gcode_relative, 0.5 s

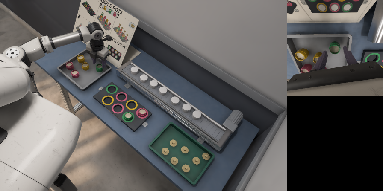R 744 98 58, -1 0 -100, -6 -100 0, 51. Base. Camera 39 -418 1004, 54 18 -82, 42 -91 8

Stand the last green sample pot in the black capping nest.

G91 G1 X-0.3 Y0.4 Z-23.9
